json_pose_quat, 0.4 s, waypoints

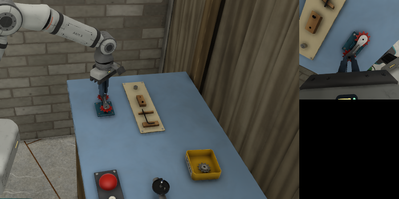R 504 247 67, 0 1 -100, -60 -80 -1, 11. Camera 529 -864 910, 12 78 -61, 99 -6 11
{"arm": {"position": [0.504, 0.247, 0.067], "rotation": [0.004, -0.949, 0.315, 0.001], "gripper": 0.011}}

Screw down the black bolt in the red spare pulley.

{"arm": {"position": [0.504, 0.246, 0.063], "rotation": [0.003, -0.999, -0.034, 0.000]}}
